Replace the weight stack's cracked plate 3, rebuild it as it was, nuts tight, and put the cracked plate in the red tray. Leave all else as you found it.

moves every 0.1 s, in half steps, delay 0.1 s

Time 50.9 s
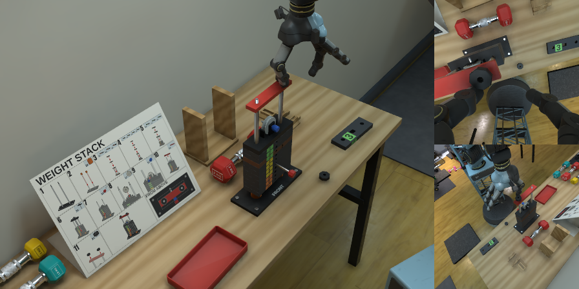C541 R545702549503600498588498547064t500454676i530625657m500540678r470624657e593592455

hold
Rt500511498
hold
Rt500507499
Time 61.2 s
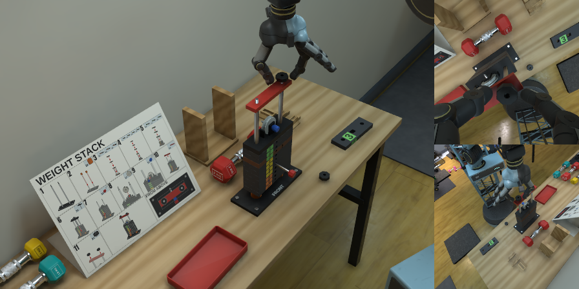C541 R533702550503600501597497522043t500466676i530624657m500532678r470625657e586595454

R502498501m500496499
R503498502t500507498i500495504m500490497r500495504
R501500503t500503500i500500499m500497500r500500499
Rt500505500i500501499m500496501r500501499
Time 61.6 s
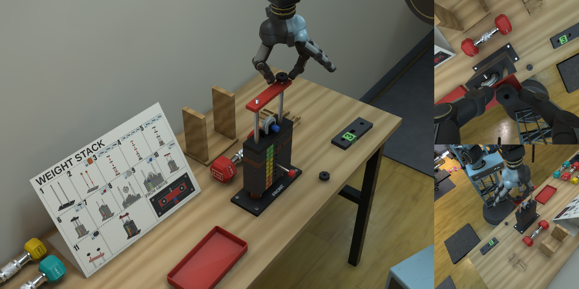C541 R533702550503600501597497523033t500470675i530622659m500526677r470623659e586595454

R500500500m500502501
Rt500504500
Rt500503499i500499501m500494498r500499501
Rt500508497i500494505m500484495r500494505
Rt500514495i500493506m500476492r500493506
Rt500515495i500492506m500477492r500492506
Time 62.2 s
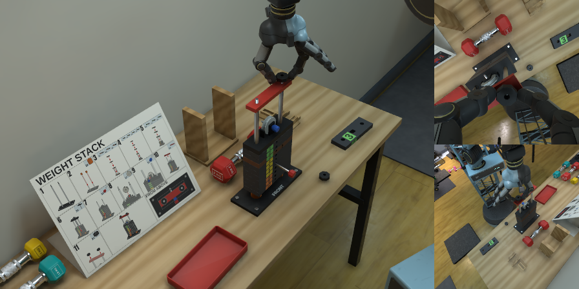C541 R533702550503600501597497523029t500473675i530622659m500525678r470622659e586595454

Ri500492506r500492506
Rt500515495i500492506m500478492r500492506
Ri500492505r500492505
R500500500500494500500i500492505r500492505
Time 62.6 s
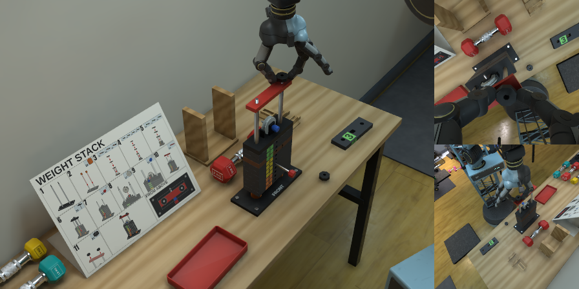C541 R533702550503600501597497523028t500473675i530613666m500524677r470613666e586595454

R500498500500464500500i500492505r500492505
R500496500500430500500i500492505r500492505
R500496500500414500500i500492505r500492504
R501496498502412501500i500491504r500491504
